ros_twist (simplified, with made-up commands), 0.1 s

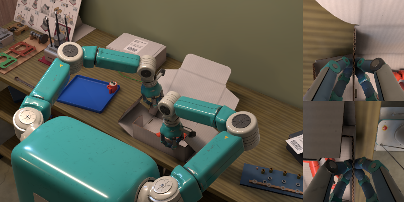R 406 -77 69, 8 -1 -100, -70 71 -6, 2, tips 0 -7 122, 8 0 123, 0 9 122, -7 0 123. L 563 110 75, 19 -1 -98, 68 -72 14, 3, tips 0 9 123, 7 0 124, 0 -7 123, -9 0 123. Base. Camera -624 -695 1296, 63 43 -64, 56 -83 -1

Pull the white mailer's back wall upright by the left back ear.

right_twist: {linear: {x: 0.000, y: 0.000, z: 0.000}, angular: {x: 0.00, y: 0.00, z: 0.00}}
right_gripper: {position: 0.000}
right_thumb: {thumb_x: 0.000, thumb_y: 0.000, thumb_z: 0.000}
right_index: {index_x: 0.000, index_y: 0.000, index_z: 0.000}
right_middle: {middle_x: 0.000, middle_y: 0.000, middle_z: 0.000}
right_ring: {ring_x: 0.000, ring_y: 0.000, ring_z: 0.010}
left_twist: {linear: {x: -0.064, y: -0.007, z: -0.010}, angular: {x: -0.01, y: -0.33, z: 0.00}}
left_gripper: {position: 0.000}
left_thumb: {thumb_x: 0.000, thumb_y: 0.000, thumb_z: 0.000}
left_index: {index_x: 0.000, index_y: 0.000, index_z: 0.000}
left_middle: {middle_x: 0.000, middle_y: 0.000, middle_z: 0.000}
left_ring: {ring_x: 0.000, ring_y: 0.000, ring_z: 0.000}
cmd_vel: {linear: {x: 0.000, y: 0.000}, angular: {z: 0.00}}
